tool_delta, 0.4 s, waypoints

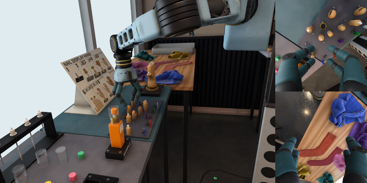R 296 156 1431, 0 100 0, -96 0 -28, 112, tips 19 -66 131, 19 66 131, -19 66 131, -19 -66 131. L -59 318 737, 3 100 -5, 91 -1 42, 30, tips 19 23 131, 19 -23 131, -19 -23 131, -19 23 131. Base. Camera 1275, -3 36 93, 100 7 0

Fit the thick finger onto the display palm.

R500500500500500500500 L508508523491481437499t500500500i500500499m500499500r500500500 B500500500
